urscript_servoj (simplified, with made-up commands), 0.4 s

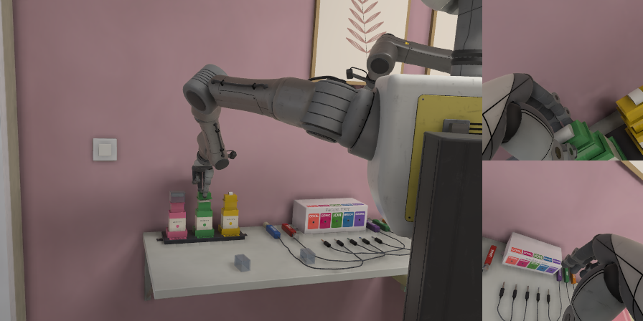R joints 100 29 -63 86 -114 94 -105, 611 92 455, 0 0 -100, 100 0 0, 104, tips 9 -10 133, 25 112 135, 7 113 135, -11 113 131. L joints 80 72 -122 73 63 -23 78, 729 625 173, 0 2 -100, -89 -45 -1, 18, tips 16 -33 134, 27 -67 135, 9 -67 135, -11 -47 60. Torso joints 900. Camera -765 304 563, 98 12 -17, 13 -99 5
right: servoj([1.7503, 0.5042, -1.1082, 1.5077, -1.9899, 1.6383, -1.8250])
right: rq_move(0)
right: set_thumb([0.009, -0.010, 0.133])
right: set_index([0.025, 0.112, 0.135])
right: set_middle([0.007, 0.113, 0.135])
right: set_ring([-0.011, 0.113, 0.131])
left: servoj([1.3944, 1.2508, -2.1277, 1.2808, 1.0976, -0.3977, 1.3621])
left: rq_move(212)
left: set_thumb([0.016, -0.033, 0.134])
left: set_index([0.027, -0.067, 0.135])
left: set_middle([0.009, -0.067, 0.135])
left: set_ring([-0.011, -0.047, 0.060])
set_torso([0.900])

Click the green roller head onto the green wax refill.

right: servoj([1.7505, 0.4985, -1.1099, 1.4966, -1.9912, 1.6356, -1.8305])
left: servoj([1.3436, 1.2186, -2.1109, 1.2347, 1.0727, -0.3817, 1.3916])
left: rq_move(248)
left: set_thumb([0.022, -0.070, 0.117])
left: set_index([0.023, -0.048, 0.128])
left: set_middle([0.005, -0.048, 0.125])
left: set_ring([-0.011, -0.047, 0.061])
